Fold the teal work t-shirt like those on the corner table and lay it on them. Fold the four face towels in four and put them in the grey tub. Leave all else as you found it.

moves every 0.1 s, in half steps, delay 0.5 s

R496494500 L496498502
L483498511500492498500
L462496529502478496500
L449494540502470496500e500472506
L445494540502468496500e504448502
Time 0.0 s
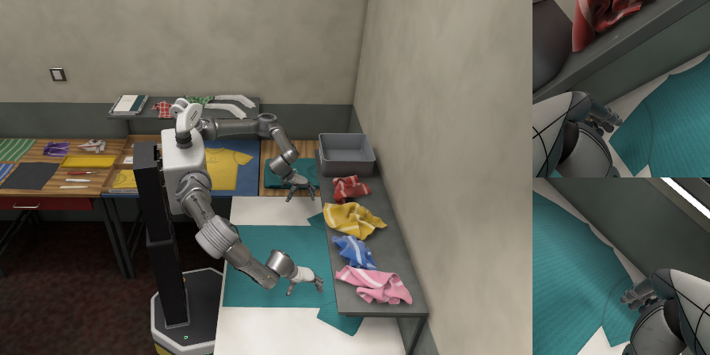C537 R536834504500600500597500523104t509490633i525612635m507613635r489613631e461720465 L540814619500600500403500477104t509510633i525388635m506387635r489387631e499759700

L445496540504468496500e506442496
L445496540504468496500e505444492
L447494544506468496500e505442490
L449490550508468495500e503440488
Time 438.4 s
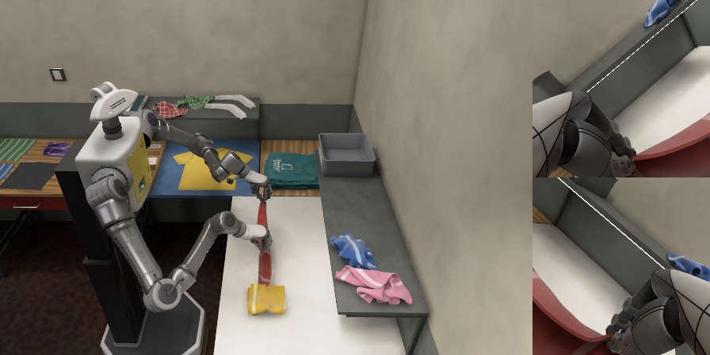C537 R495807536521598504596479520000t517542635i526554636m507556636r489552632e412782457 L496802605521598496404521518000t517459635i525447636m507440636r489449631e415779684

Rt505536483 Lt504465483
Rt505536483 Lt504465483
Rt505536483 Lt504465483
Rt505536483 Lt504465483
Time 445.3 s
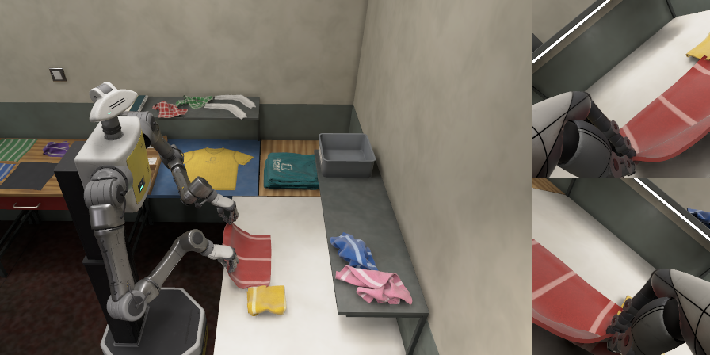C537 R460838536514599501599486509000t517542635i525553635m509556636r489552632e379799460 L455837605513599498402513511000t517459635i525447635m507440636r489449631e376797683

R532498504499502518500t504535483 L540500503501498518500t504465483
R530502504499502518500t504535483 L538502501503498518500t504465483
R534508504497504518500t504535483 L540508501501496518500t504465483
R540516501497504520500t504535483 L544516503501496520500t504465483
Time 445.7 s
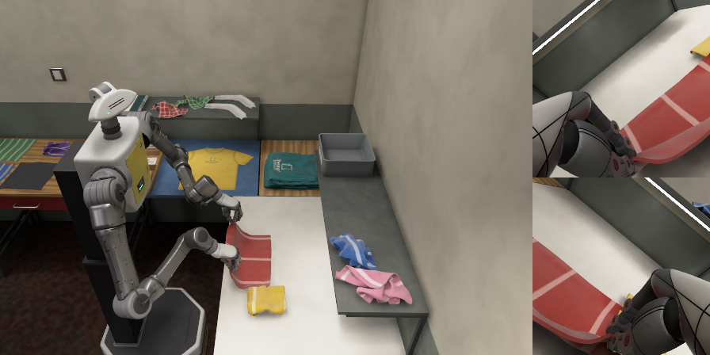C537 R463838537507600500599493508000t517542635i525553635m509556636r489552632e384798461 L461837606507600499401507509000t517459635i525447636m507440636r489449631e383796683

R542518503499504520500t504535483 L546520505501496520500t504465483
R542520501499506520500t504535483 L546520503501496520500t504465483
R540524503499506520500t504535483 L544524503501494520500t504465484
R542526501499504520500t504535483 L542528501501494520500t504465484
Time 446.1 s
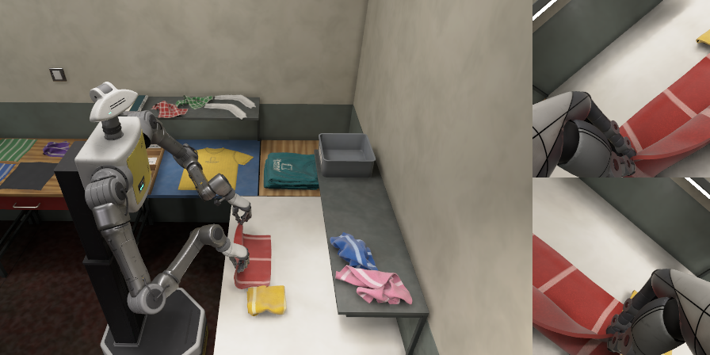C537 R470839537493600499600507506000t517542635i525553636m509556636r489552632e395797465 L470839606492600501401492507000t517459635i525447636m507440636r489449631e395794680

R542530501499504520500t504535483 L540532501499496520500t504465483
R540530499499504518500t504535483 L540532501499496518500t504465483
R532528500499502514500t504535483 L532530502501496514500t504465483
R522526500499502512500t504535483e534486524 L522528500501498512500t504466483
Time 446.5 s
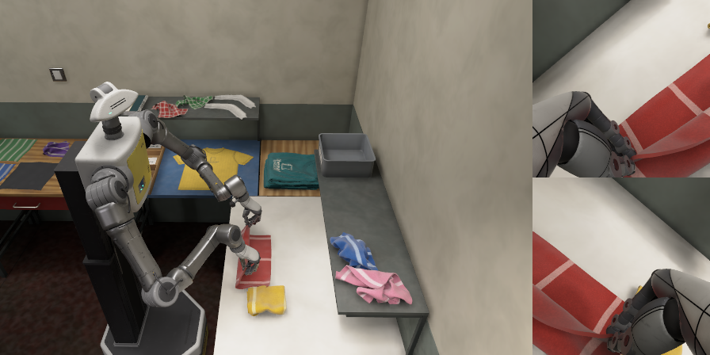C537 R479844538477597499597523502000t517542635i525554636m509556636r489552632e405795470 L480843607476597501403476504000t517458635i525446636m507440636r489449631e406792675

R518524501501502512500t504535483 L518526501501500510500t504465483
R518524499501500510500t504535483 L520524501499500510500t504466483
R520524499501500510500t504535483 L520528501499500510500t504466484
R518522501501500510500t504535483 L518526499501500510500t504466484
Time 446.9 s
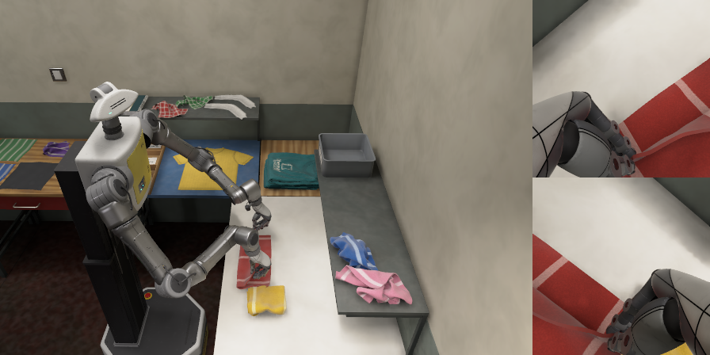C537 R488851538462593500593538500000t517542635i525554636m509556636r489552632e415792478 L489851607462592500408462501000t517458635i525446636m507440636r489449631e416790667

R510514499t504535483 L510514499500500506500t504466484
R502502500t504535483 L502502500t504466483
Rt504534483 Lt504466484
Rt504534483 Lt504466484
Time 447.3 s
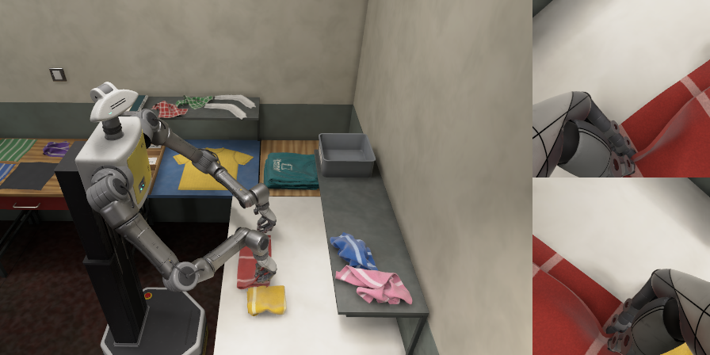C537 R492857538454589500589546499000t517543635i526554636m509556636r489552632e422790483 L493857607453588500412453500000t517458635i525446636m507440636r489449631e422788661

Rt504534483 Lt504466484
Rt504534483 Lt504466483
Rt504534483 Lt504466483
R502482500t504534483 L502482500t504466484e510488503
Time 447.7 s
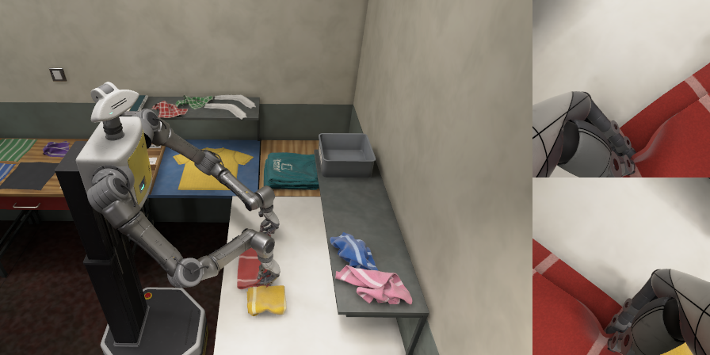C537 R494859538450587500587550499000t517543635i526554636m509556636r489552632e425789486 L495860607449586500414449501000t517458635i525447635m507440636r489449631e426787657

R506456498t504534483 L506454500t504466484
R514454497498500502500t504534483 L514452499t504466484
R522476498498500504500t504534483 L524474498500500502500t504466484
R528500498500500506500t504534483 L530500500500500506500t504466484
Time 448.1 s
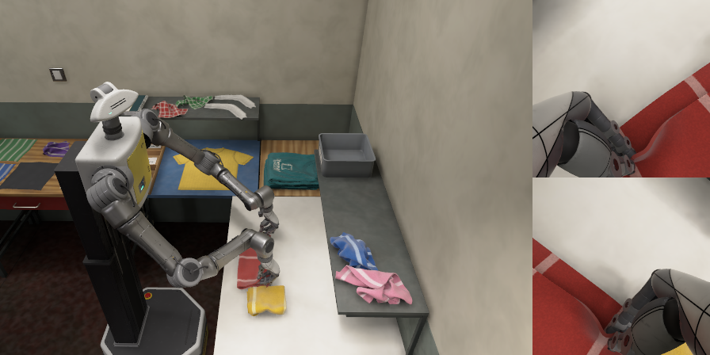C537 R494859538451587500587549499000t517543635i526554636m509556636r489552632e425789486 L495860607450586500414450501000t517458635i525447635m507440636r489449631e426788657

R526518500500500506500t504534483 L528516500500500506500t504466484
R518522501t504534483 L518524499t504466484
R504518500t504534483 L506520500t504466484
R498516500t504534483 L496516500t504466484
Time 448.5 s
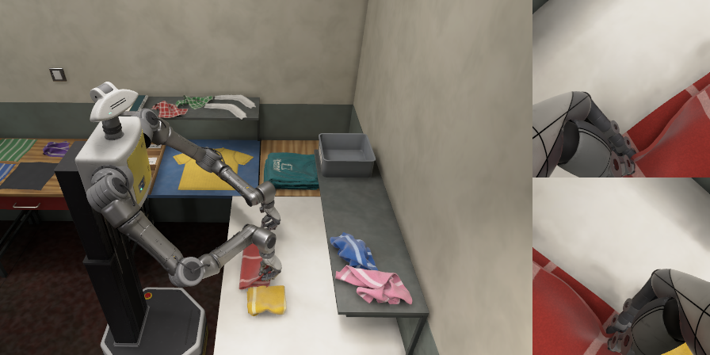C537 R496852537450587500587550499000t517543635i526554636m509556636r489552632e427787485 L497853607450587500413450500000t517458635i525446635m507440636r489449631e428785659

R496516498t504534483 L496514500t504466483
R498510498t504534483 L498512500t504466483
Rt504534483 L500506500t504466484
R500500500t504534483 Lt504466484
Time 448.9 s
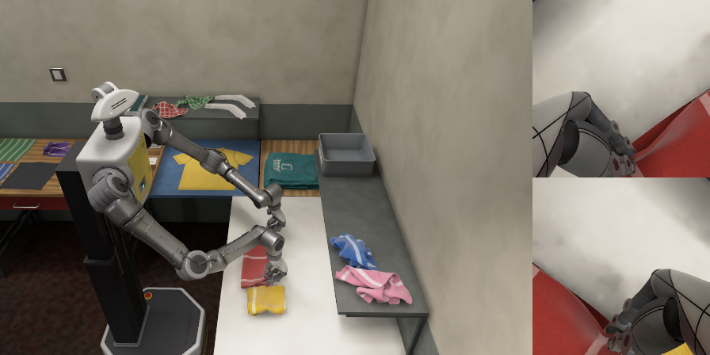C537 R502856537447585500585553499000t517543635i526554636m509556636r489552632e431784491 L503857607447585500415447500000t517458635i525446636m507440636r489449631e433782653

Rt504534483 Lt504466484
R496498500t504534483 Lt504466484
Rt504534483 Lt504466484
R498496498t503529486i495484492m497491495r500502500 Lt503471487i496516493m499510495r500497500
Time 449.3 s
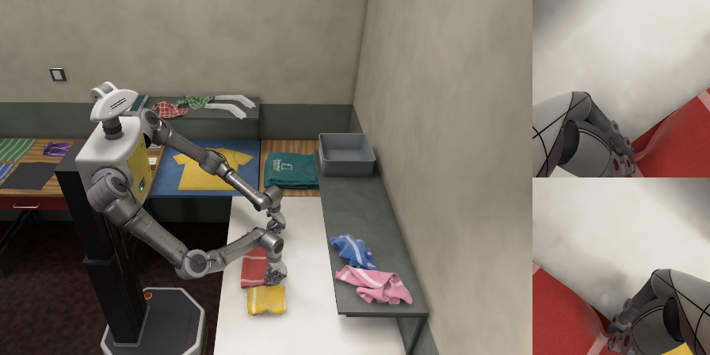C537 R502859537447585500585553499000t517543635i526554636m509556636r489552632e431785492 L503860607447585500415447500000t517458635i525447635m507440636r489449631e433783651

R498494500t501511494i499501499m498502498r500511501 Lt501488495i499501498m499500498r500489501
R498494500t498492499i500516501m499512500r500517501 L498496500t498507499i501487501m500490499r500484501
R500496500t498485500i497518500m499512499r500519501 L498494500t498513500i503484501m500488500r500483500
R502494500t497482501i498516499m499514500r500510499 L502494500t497516500i501482500m500489500
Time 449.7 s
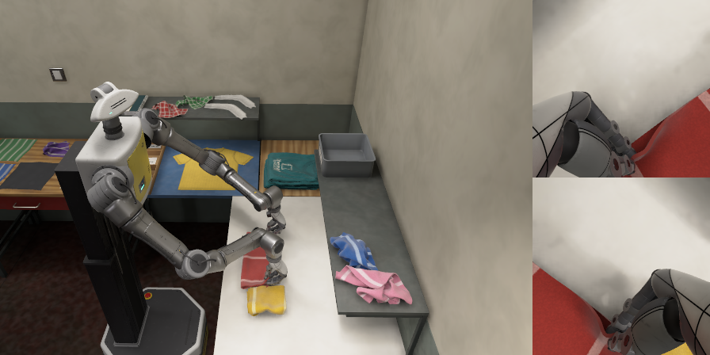C537 R502859537447585500585553499000t517543635i526554636m509556636r489552632e431785492 L503860607447585500415447500000t517458635i525446636m507440636r489449631e433783651

R502494500t498491500i498507499m500507500r500505499 L504494500t499509500i500492499m500495500r500494499
R506494500t500498500i499502500 L506492500t500502500i500498499m500499500
R510492499i500499500 L508492499m500501500r500499500
R514490501 L514492499i500501500
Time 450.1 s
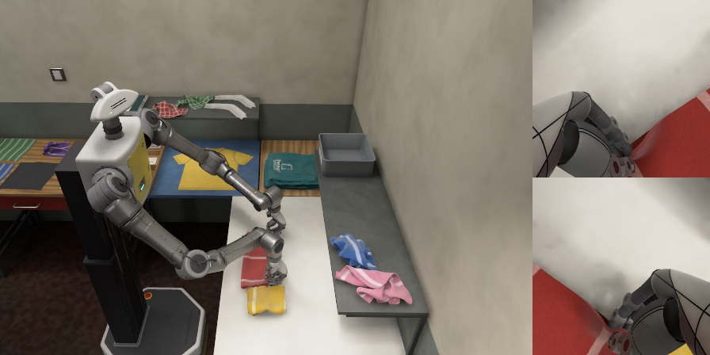C537 R502859537447585500585553499006t517541633i527563636m507564635r489565632e431785492 L503860607447585500415447500008t517460634i524438636m506434635r489436632e433783651

R518490501500500498500 L522488500500500498500
R524482500499500492500 L526482500499500492500
R528474500501500488500 L526476500499500488500
R522462500501500482500 L522462500501500482500
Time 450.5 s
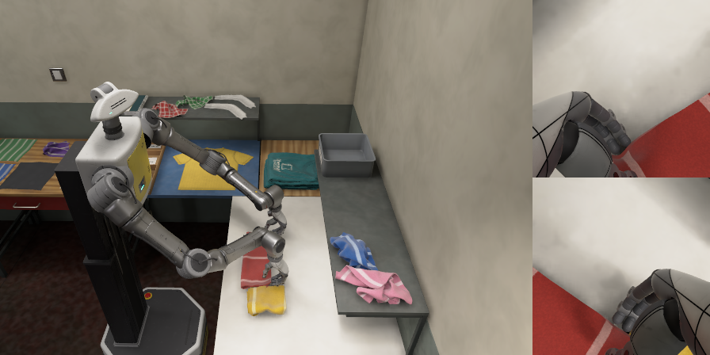C537 R503858537447585500585553499029t515528634i524574635m507573635r489573632e432784493 L504859607447585500415447500029t515472634i525427636m506426635r489427631e433783651

R514448501500500474500 L516446499500500474500
R502436498500500466500 L502434500502500468500
R490428499501500464500e470512444 L488428501501500464500e466508557
R480438495502492468500e468508442 L473438516500504466500
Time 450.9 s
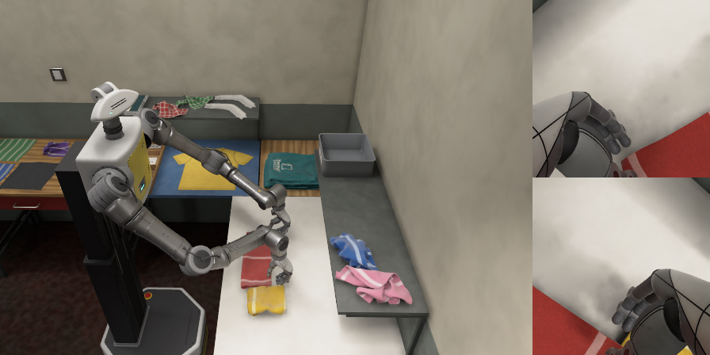C537 R509855537450587500587550499028t515528634i525573635m507573635r489573632e435782494 L510856607450587500413450501028t515472634i525427636m506427635r489427631e436781649

R473460490502480476500 L461458541498510470500
R471476486505472480500 L454474557496514472500
R471480484505468482500 L450478562496516472500
R469480484505468482500 L448476562496516474500
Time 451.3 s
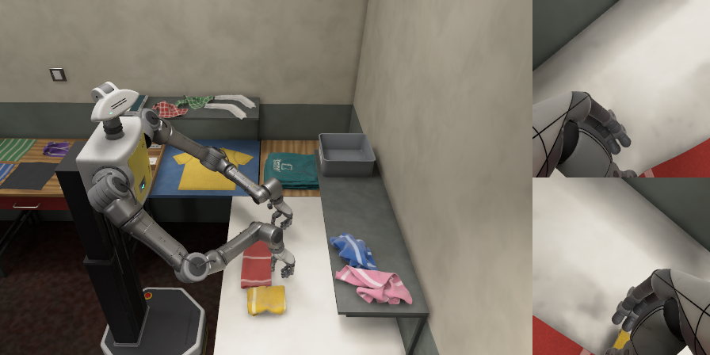C537 R512844537469595500595531499028t515528634i525573635m507573635r489573632e431783487 L514845607469595501405469500028t515471634i525427636m506427635r489427631e433781656

R469480484505470482500 L448476562498516474500
R477486486503478486500 L461482545499512480500
R489494493502490494500 L481492521
L496500504
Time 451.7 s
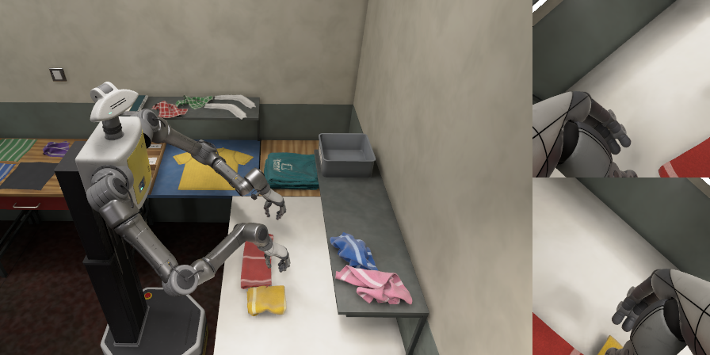C537 R508836535488599499598512515028t515528634i525573635m507573635r489573632e423785474 L507836616492600500401492508028t515472634i525427636m506427635r489427631e420784673

hold
hold
hold
R494496498 L494496500
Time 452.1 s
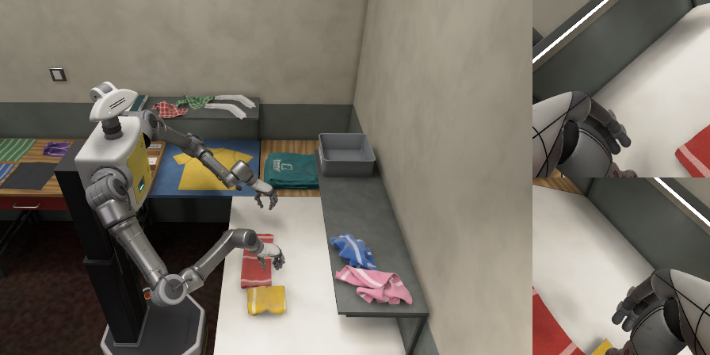C537 R503832533501600499594500533028t515528634i525573635m507573635r489573632e415784463 L499831626509600499402509518028t515472634i525427636m506427635r489427631e403783689

R494496498 L494496500
R496496500
hold
hold
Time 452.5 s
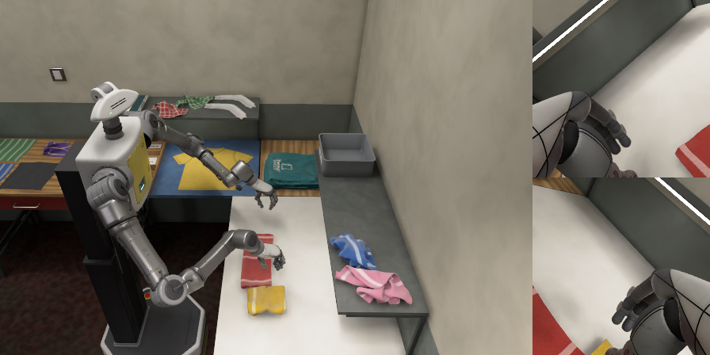C537 R504832533500600499594500533028t515528634i525573635m507573635r489573632e415784463 L499832626508600498402508518028t515472634i525427636m506427635r489427631e402783689

hold
R489498517500484500500t499497500i500503500m500503500r500503500 L483492509500500496500
R482496531502470500500t499494500i500506500m500506500r500507500 L467484518500500494500
R481494537502466500500t498491500i500509500m500509500r500510500 L462482523
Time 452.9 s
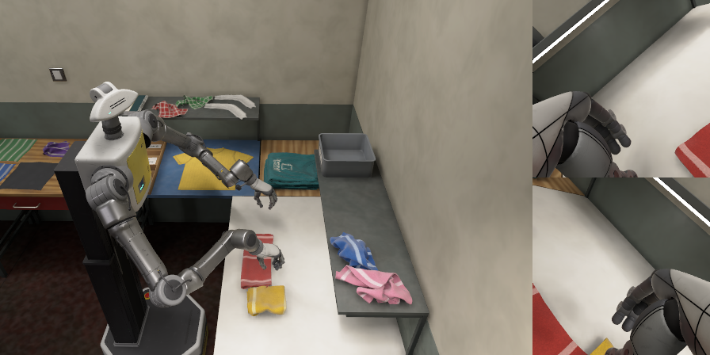C537 R503832533500600499594500533028t515528634i525573635m507573635r489573632e415784463 L499832627508600498402508518028t515472634i525427636m506427635r489427631e402783690

R481496539500464500500t498490500i500510500m500510500r500511500 L464484523500500496500e470486528
R483496539500464500500t498489500i500511500m500511500r500510500 L466484523500500494500
R483496537502464500500t499491500i500509500m500509500r500508500 L466484523498500494500
R481496537502464500500 L463484521498500496500
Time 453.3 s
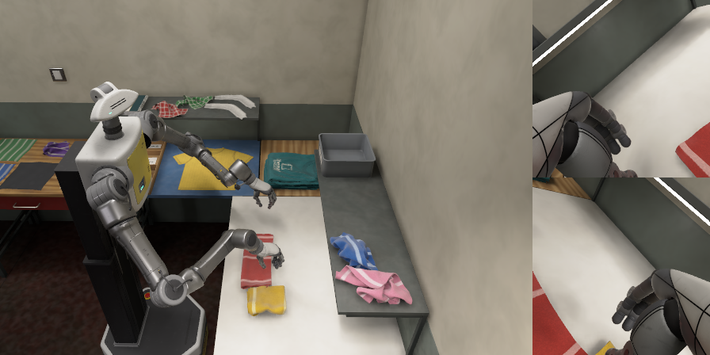C537 R502832535500600500591500540032t515527634i525575635m507575635r489575632e416784462 L497831628510600498402510518028t515472634i525427636m506427635r489427631e400783691

R481494537502466500500 L463484521500500496500
R481494539502466500500 L463484521500500494500
R481496539502464500500 L464484523
R481496537500464500500 L464484523500500496500
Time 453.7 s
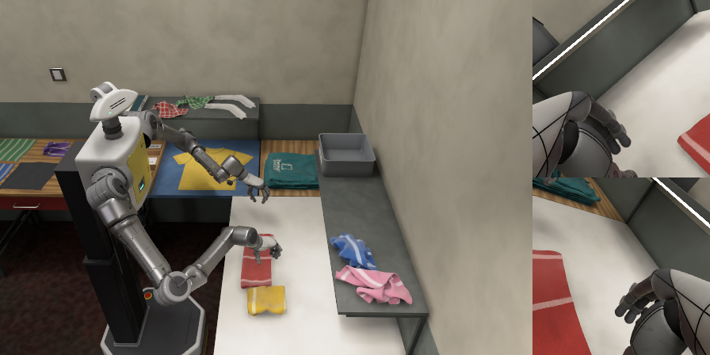C537 R498831544501600500578500563058t513514634i525588635m507588635r489589632e420780462 L489827633514599498403514518028t515471634i525427636m506427635r489427631e392780697

R483496537500466500500e539466513 L466484523500500494500
R483496537502466500500e539466517 L463484521500500494500
R481494537502464502500e536472522 L463484521500500496500
R481494537502464502500e536474527 L463484521500500496500
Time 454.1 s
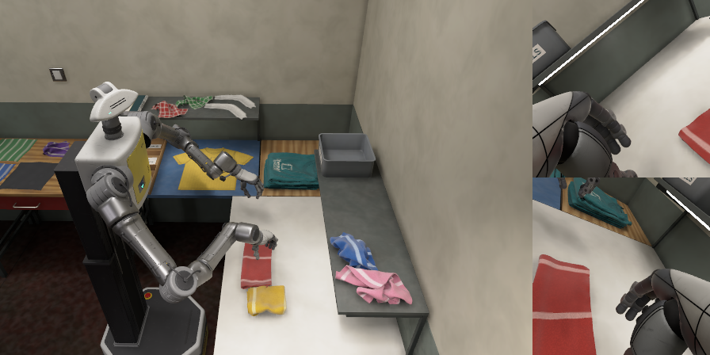C537 R495831553501600501559499581065t512511634i525591635m507592635r489592632e425775462 L482824638517598497403518517028t515472634i525427636m506427635r489427631e383778702

R481494539502466500500 L464484523500500494500
R483494537500466500500 L465484521
R482496535500468500500 L467484518500500496500
R489496521502480500500 L479490512
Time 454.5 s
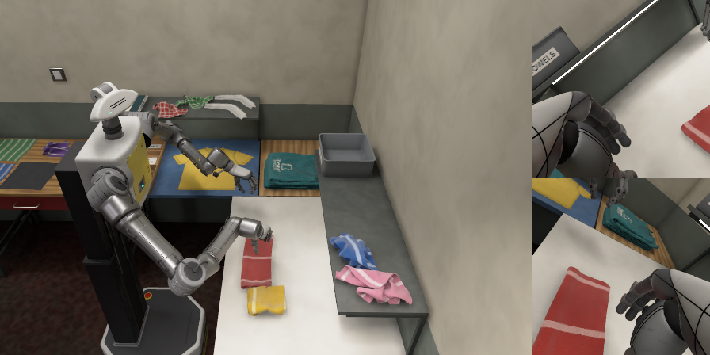C537 R491830561501600501535499594065t512511634i525591635m507592635r489592632e433769465 L475821643521598496404521517028t515471634i525427636m506427635r489427631e373775706

R494496506
L498498496
hold
hold
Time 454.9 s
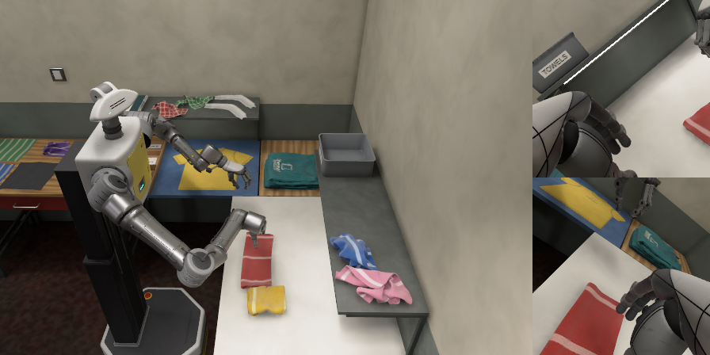C537 R488830570501600502510498600065t512511634i525591635m507592635r489592632e440764471 L468817648524597496405525517028t515471634i525427636m506427635r489427631e364770710

hold
R498500498
R500502496 L500500498
hold
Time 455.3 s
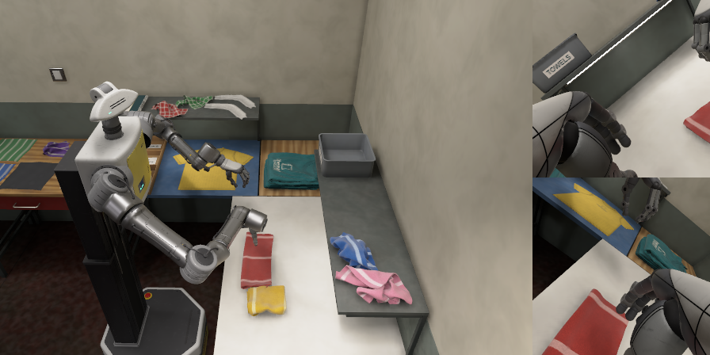C537 R487829572501600502504498600065t512511634i525591635m507592635r489592632e442762473 L466817649525597496405525517028t515471634i525427636m506427635r489427631e360769711

hold
hold
L498498498
R496506498e504504504 L498506498e504504502
R498520498e504518504 L498520498e504518502
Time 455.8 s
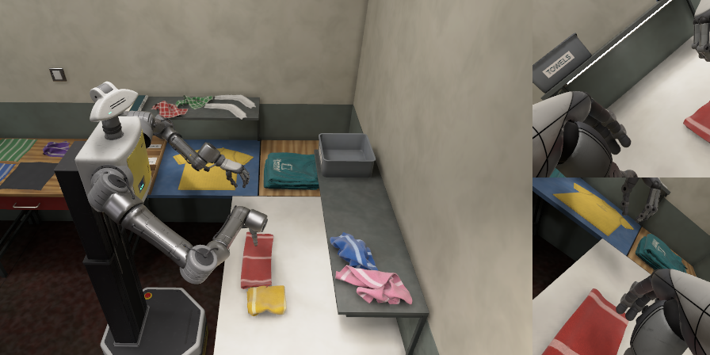C537 R487830572501600502504498600065t512511634i525591635m507592635r489592632e442763473 L466817649525597496405525517028t515471634i525427636m506427635r489427631e360769711

R498534498e502534506 L498534498e504534500
R498546498e500544506 L498544498e500546496
R498546498e500544506 L498544498e500546496
R498540498e502542506 L498540498e502542500
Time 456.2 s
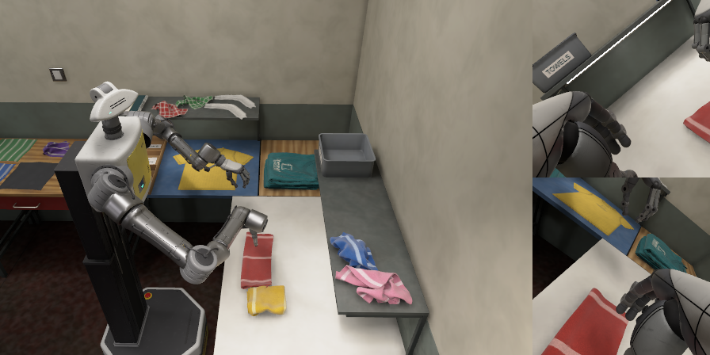C537 R487830572501600502504498600065t512511634i525591635m507592635r489592632e442763473 L466817649525597496405525517028t515471634i525427636m506427635r489427631e361769711

R498534498e502540504 L498536498e504540502
R498538498e502540504 L498538498e504540500
R498538498e502538504 L498538498e504540500
R498534498e502538504 L498536498e504538502
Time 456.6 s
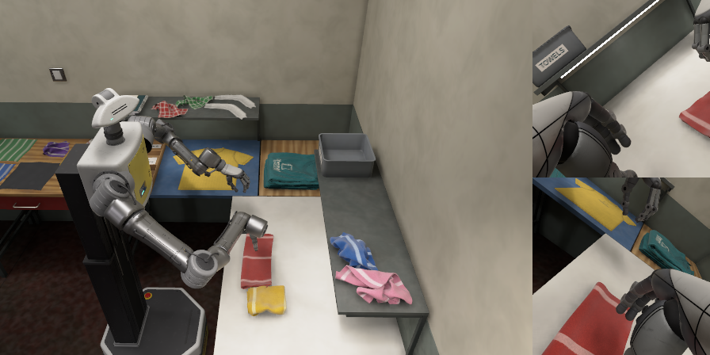C537 R487839572500600502504498600065t512511634i525591635m507592635r489592632e442769474 L466826649525597496405525517028t515471634i525427636m506427635r489427631e360776710

R498534498e502538504 L498534498e504538502
R498536498e502538504 L498534498e504538502
R498532498e504536502 L500530498e504536502
R498520498e504528502 L500520498e506528506
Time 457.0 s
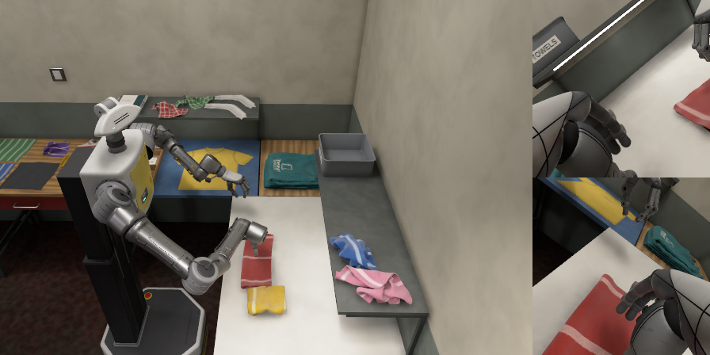C537 R487848572500600502504498600065t512511634i525591635m507592635r489592632e442778474 L466834649525597496405525517028t515472634i525427636m506427635r489427631e360784710

Re504514502 L498506498
R498498498
hold
hold
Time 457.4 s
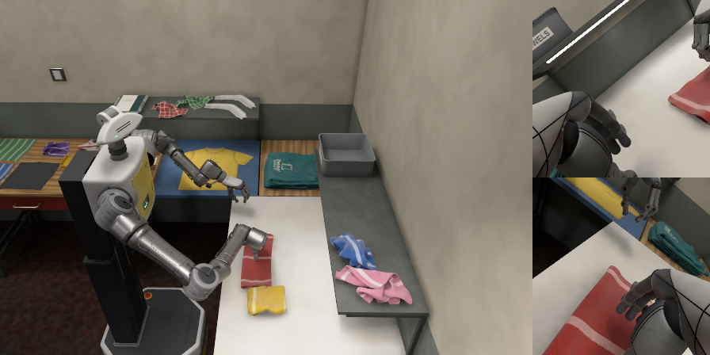C537 R487856572500600502504498600065t512511634i525591635m507592635r489592632e442786474 L466843649525597496405525517028t515472634i525427636m506427635r489427631e360793710

hold
R500516500498498500500
R500532500498498502500
R500532500
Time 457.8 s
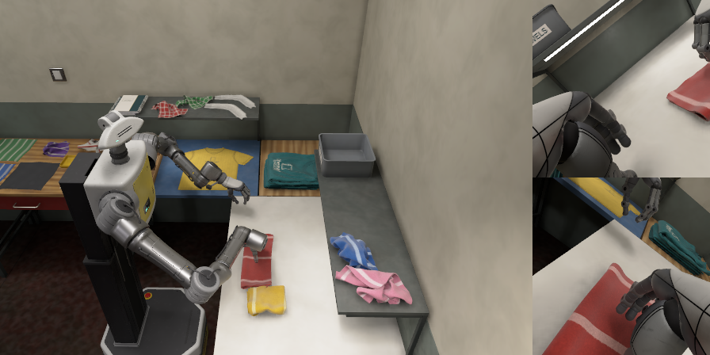C537 R487857572501600502504498600065t512511634i525591635m507592635r489592632e442790473 L466844649525597496405525517028t515471634i525427636m506427635r489427631e361796711

R500524498
R498516498
R496512498
hold
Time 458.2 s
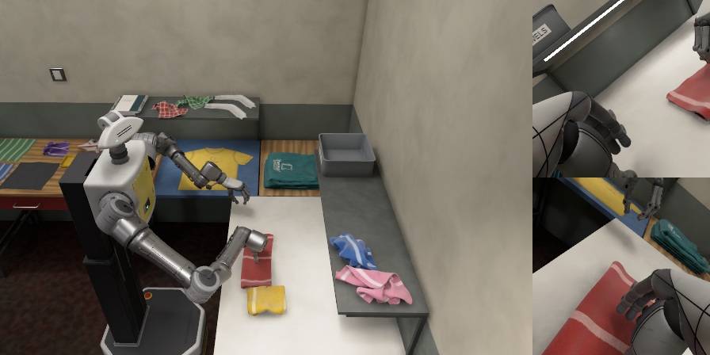C537 R487860572500600502503498600065t512511634i525591635m507592635r489592632e442790474 L466844649525597496405525517028t515471634i525427636m506427635r489427631e361796711

R498502498
hold
hold
R498502496t501505500i500496500m500497500r500497500
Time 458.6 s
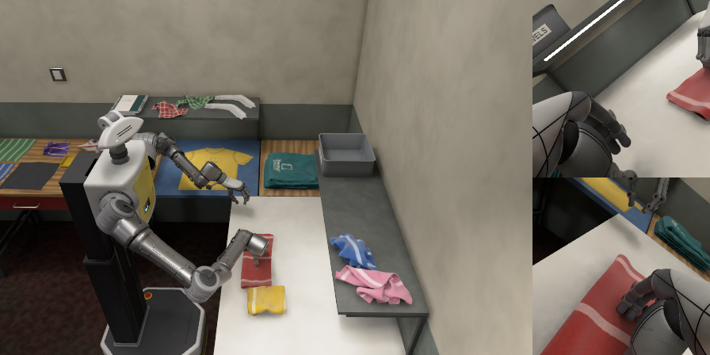C537 R488865572499600502503498600065t512511634i525591635m507592635r489592632e442792476 L466844649525597496405525517028t515471634i525427636m506427635r489427631e361796711

R497502492t501506500i500494500m500495500r500495500
R497502490r500495500
R497502492t501505500i500495500m500495500r500495500
R497502492t501504500i500495500m500496500r500495500
R497502492t501504500i500495500m500495500r500495500
R497502492t501504500i500495500m500496500r500495500
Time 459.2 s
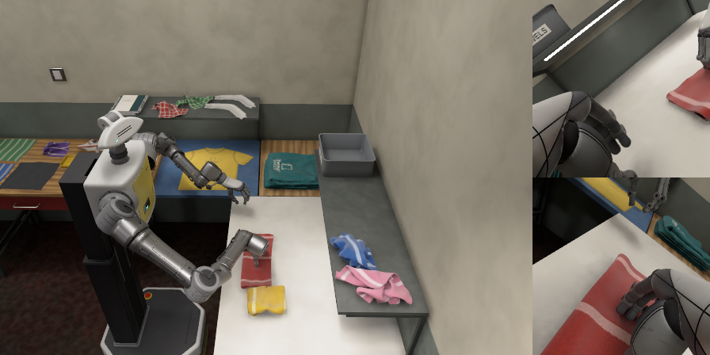C537 R488865572500600502503498600062t512512634i525590635m507590635r489590632e441793476 L466844649525597496405525517028t515471634i525427636m506427635r489427631e361796711

R497502490t501504500i500495500m500496500r500494500
R497502490t501504500i500496500m500496500r500494500
R497502490t501504500i500495500m500496500r500494500
R497502490m500496500r500494500
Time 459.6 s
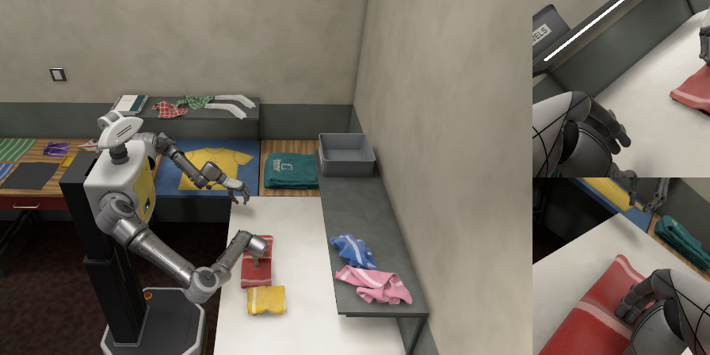C537 R488865570500600502503498600051t513517634i525584635m507585635r489583632e441793475 L466844649525597496405525517028t515471634i525427636m506427635r489427631e361796711

R497502490t501503500i500495500m500496500r500494500
R497502490t500503500i500495500m500496500r500494500
R497502490t500503501i500495500m500496501r500494500
R497502490t500503501i500495500m500496501r500494499
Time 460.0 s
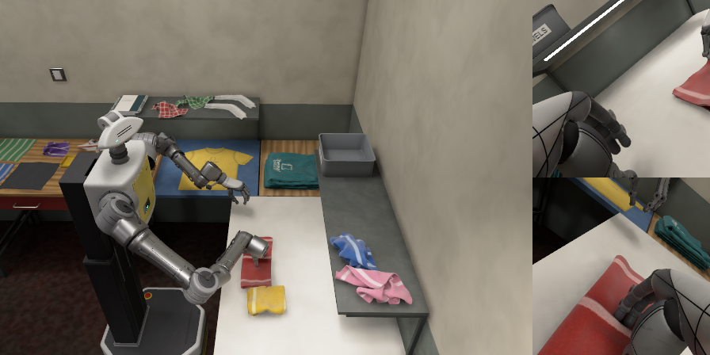C537 R488865569500600502503498600042t514521634i525579635m507579635r489576632e441792474 L466844649525597496405525517028t515471634i525427636m506427635r489427631e361796711

R497502490t501504500i500495500m500496500r500494499
R497502490t501505500i500495500m500495500r500494500
R497502490t501505500i500494500m500495500r500495500
R497502490t501505500i500494500m500495500r500495500
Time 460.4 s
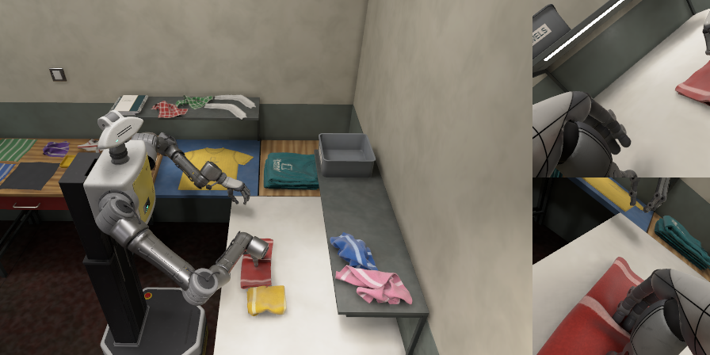C537 R487865568500600502503498600032t514525634i525574635m507574635r489569632e440792473 L466844649525597496405525517028t515471634i525427636m506427635r489427631e361796711

R497504490t501505500i500493500m500495500r500494500
R497504490t501505500i500493499m500495500r500494500
R497502490t501506500i500492499m500495500r500494499
R499504490t501506500i500492499m500495500r500495499
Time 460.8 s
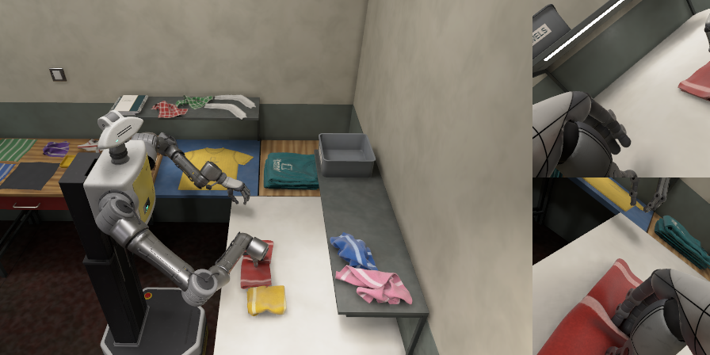C537 R487865567500600502503498600022t515530634i525569636m507569635r489562632e440792472 L466844649525597496405525517028t515472634i525427636m506427635r489427631e361796711

R499504490t501507500m500494500
Rt501503499i499498499m500494499
Rm500493499
Rt502512497i498493498m499496498
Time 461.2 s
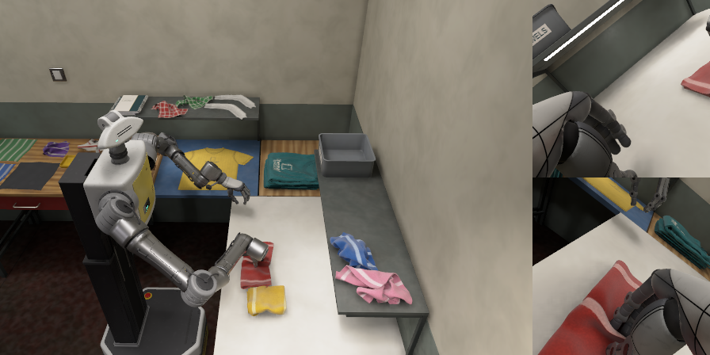C537 R487865565500600502503498600012t516534635i525563636m507563635r489556632e440792471 L466844649525597496405525517028t515471634i525427636m506427635r489427631e361796711

Rt503525492i497486495m499493496
Rt505536486i496481492m499490494
Rt505538484i496480491
Rt505537484
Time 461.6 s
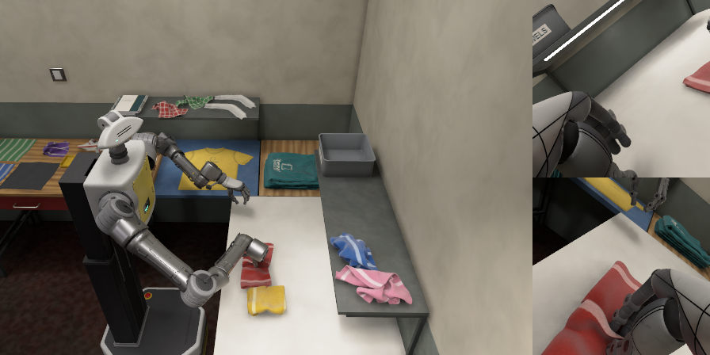C537 R487865565500600502503498600009t516534636i526560636m507559637r489553631e439792471 L466844649525597496405525517028t515471634i525427636m506427635r489427631e361796711

Rt505536484
Rt505536483m499488494
Rt505536483
R496498496t505536483
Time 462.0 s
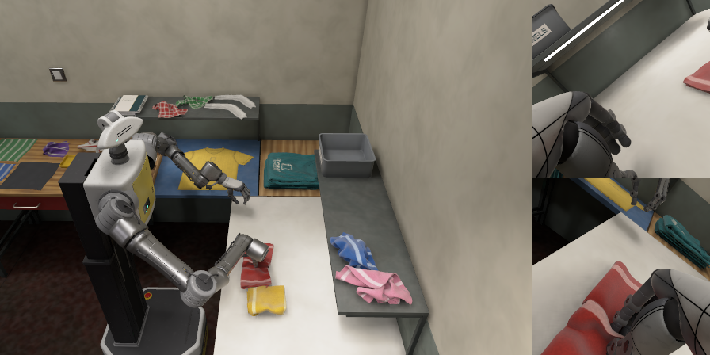C537 R487865564500600502503498600005t516537635i523558636m507559636r489552631e439792471 L466844649525597496405525517028t515471634i525427636m506427635r489427631e361796711

R496486494502500500500t505536484
R498474494504500500500t505536484
R498468494506500500500t505536484i494481491
R497464492508500499500t504536484
R497458486514500499500t504535484i493482492
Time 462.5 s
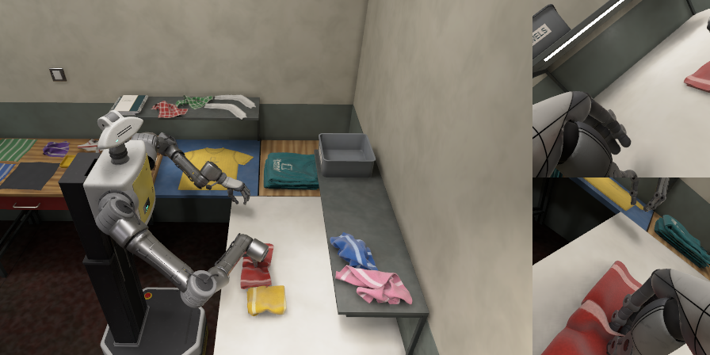C537 R487865564500600501503499600004t516538635i526557636m507559636r489553632e439792471 L466844649525597496405525517028t515471634i525427636m506427635r489427631e361796711

R499452482518498499500t504535484
R498452478520498501500t504535484
R498450474522500500500t504535484i491485493
R500450466526500500500t504535484
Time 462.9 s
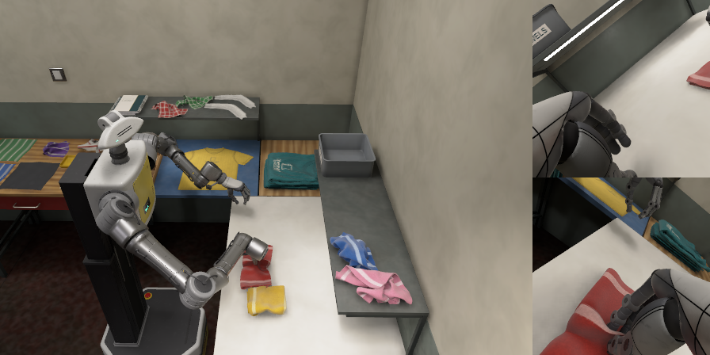C537 R487859564500600505503495600002t517539635i529555635m508560636r489553632e439790468 L466844649525597496405525517028t515472634i525427636m506427635r489427631e361796711

R499448458528500500500t504535484
R499448454528500500500t504535484i492483492m498486493
R498452450528500500500t504534484
R498460444528500502500t504534484i493481491
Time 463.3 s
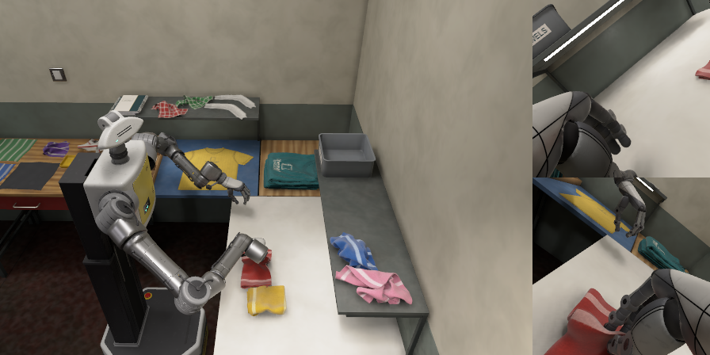C537 R487849560501598518503482598001t517539635i530554635m508560637r489553632e436787461 L466844649525597496405525517028t515471634i525427636m506427635r489427631e361796711

R498466442528498502500t504534484i496479490
R500470440528498500500t504534484
R500474442528500500500t504533484i493480491
R498484444528500500500t504533484e467524492
